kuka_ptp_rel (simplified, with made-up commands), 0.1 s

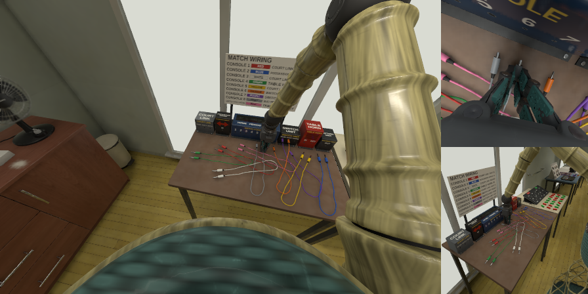R joints 125 2 1 100 -5 -25 10, 755 -226 18, 0 0 -100, -11 -99 0, 10. Torso joints 630. Base. Camera 129 5 697, 67 4 -74, 6 -100 0

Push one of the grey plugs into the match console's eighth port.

PTP_REL {A1 0.69, A2 0.00, A3 0.00, A4 0.35, A5 0.02, A6 -0.31, A7 -0.01}
GRIP(0.0)
